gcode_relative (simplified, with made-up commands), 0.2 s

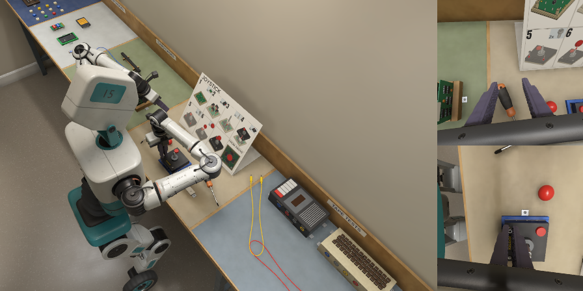R 291 21 61, 0 0 -100, 100 -4 0, 8. L 405 232 132, 47 -1 -88, 16 -98 10, 50. Base. Camera -99 -915 1483, 36 48 -80, 83 -55 5

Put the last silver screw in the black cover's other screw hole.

T1 G91 G1 X-0.3 Y0.5 Z-4.5 A0.0 B0.0 C0.0 S0.4
